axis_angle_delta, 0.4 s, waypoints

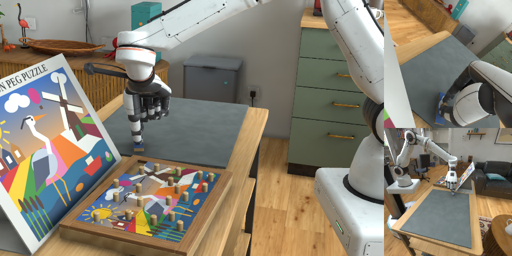R 634 -215 807, 1 0 -100, -13 -99 0, 0, tips 21 51 177, 23 80 179, 9 61 97, -14 58 86, -30 57 78. Base. Camera 555 983 1301, -5 -93 -37, -100 4 3

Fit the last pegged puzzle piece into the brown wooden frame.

position: 0.1 0.0 2.3; rotation: 0.36 0.93 0.06 0.1; gripper: 0.0; thumb: 0.1 0.6 -0.2; index: 0.1 -0.7 -0.2; middle: 0.0 0.1 -0.2; ring: 0.0 0.0 -0.2; little: 0.0 0.1 -0.1
